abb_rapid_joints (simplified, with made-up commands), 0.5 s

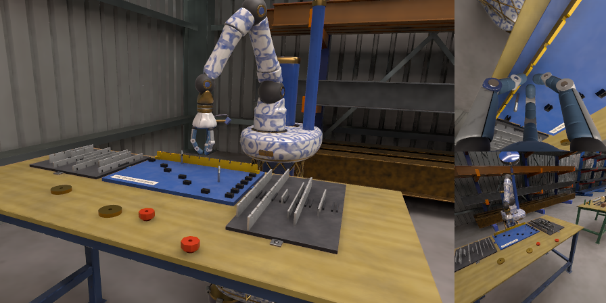R joints 10 23 -24 132 19 28 -52, 344 -176 927, -1 0 -100, 100 5 -1, 12, tips 0 -15 146, 12 7 146, -11 7 146. Torso joints 590. Base. Camera 1396 363 1207, -90 -38 -23, -39 92 3
MoveAbsJ [9.6,23.3,-24.4,131.7,19.1,28.5,-52.2], v10, fine, tool0;
g_MoveTo 12.2;
Set_thumb [0.0,-15.4,146.1];
Set_index [11.6,7.0,145.7];
Set_middle [-11.2,7.2,146.4];
Set_torso [590.0];
Set_base [0.0,0.0,0.0];

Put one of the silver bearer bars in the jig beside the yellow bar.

MoveAbsJ [-3.5,20.5,-20.6,128.7,13.1,32.8,-53.4], v300, fine, tool0;
g_MoveTo 16.3;
Set_thumb [0.0,-16.5,146.9];
Set_index [13.9,7.7,146.4];
Set_middle [-13.5,8.2,146.8];
